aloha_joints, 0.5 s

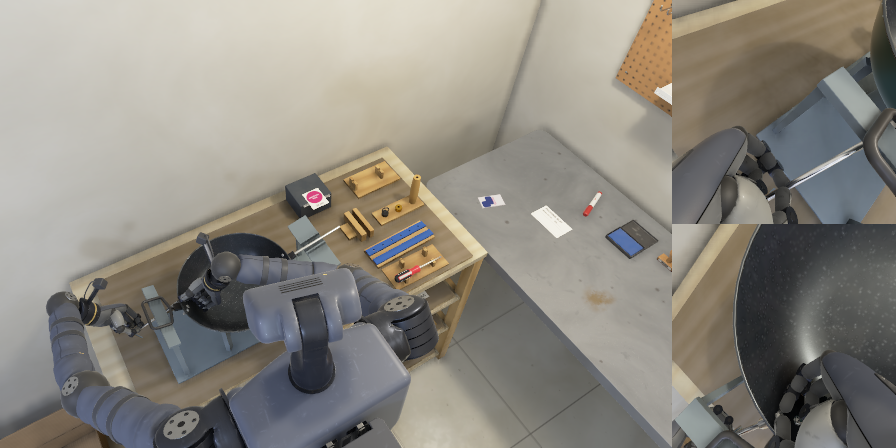R joints 49 9 -61 88 43 -75 146, 552 120 176, 14 87 -47, 31 -49 -82, 0, tips 18 35 106, 20 53 107, 6 43 66, -10 41 58, -21 41 53. L joints 61 31 -65 36 103 -84 -7, 566 247 104, -70 -41 -59, -72 41 57, 0, tips 17 -39 105, 19 -53 107, 7 -45 63, -10 -43 56, -22 -41 51. Torso joints 773. Base. Camera -297 180 1478, 52 -33 -78, -51 -86 2
[1.056, 0.537, -1.130, 0.635, 1.802, -1.458, -0.118, 0.00, 0.017, -0.039, 0.105, 0.019, -0.053, 0.107, 0.007, -0.045, 0.063, -0.010, -0.043, 0.056, -0.022, -0.041, 0.051, 0.853, 0.158, -1.061, 1.532, 0.746, -1.313, 2.551, 0.00, 0.018, 0.035, 0.106, 0.020, 0.053, 0.107, 0.006, 0.043, 0.066, -0.010, 0.041, 0.058, -0.021, 0.041, 0.053, 0.773, 0.000, 0.000, 0.000]

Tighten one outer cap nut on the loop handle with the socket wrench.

[0.878, 0.798, -1.071, 1.130, 1.829, -1.034, 0.011, 0.01, 0.024, -0.065, 0.085, 0.027, -0.026, 0.079, 0.007, -0.045, 0.063, -0.011, -0.042, 0.056, -0.021, -0.041, 0.052, 0.865, 0.083, -0.956, 1.397, 0.910, -1.451, 2.664, 0.01, 0.017, 0.038, 0.104, 0.020, 0.050, 0.106, 0.006, 0.045, 0.063, -0.011, 0.042, 0.056, -0.021, 0.042, 0.051, 0.773, 0.000, 0.000, -0.001]
